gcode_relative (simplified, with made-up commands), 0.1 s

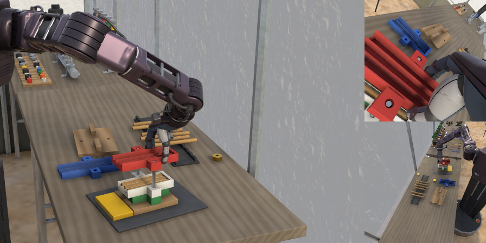R 45 -495 124, -3 3 -100, 68 73 0, 53, tips 13 11 104, 20 77 107, 5 75 105, -9 36 47, -18 35 42. Base. Camera -1139 -860 676, 91 23 -35, 26 -97 2

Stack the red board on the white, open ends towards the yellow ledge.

G91 G1 X0.2 Y0.6 Z-2.8 A0.0 B0.0 C0.0 S37.7
